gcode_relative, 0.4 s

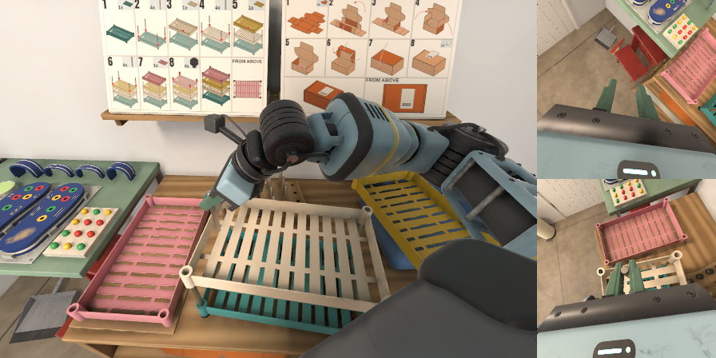R 480 -73 324, 39 55 -74, 81 -59 -1, 11. L 368 493 334, 61 4 -79, 8 -100 0, 35. Base. Head -27 40. Camera 159 -39 631, 68 -35 -64, -45 -89 0

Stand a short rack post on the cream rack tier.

T1 G91 G1 X-4.5 Y7.2 Z1.3 A-0.2 B-0.4 C0.0 S0.0
